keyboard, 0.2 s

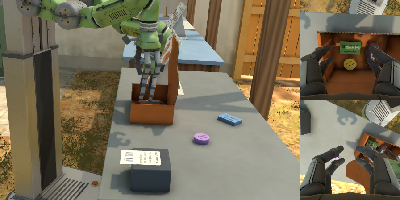R 11 342 1161, 3 100 5, -39 -3 92, 30, tips 19 -23 147, 18 23 146, -18 23 146, -18 -23 146. L 10 481 1335, -17 99 -1, -4 0 100, 96, tips 18 56 146, 18 -56 147, -18 -56 147, -18 56 147. Base. Camera 1384, 2 36 93, 100 -6 0

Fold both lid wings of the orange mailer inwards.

R> d14 r5 s3 q8 l1 L> r18 s1
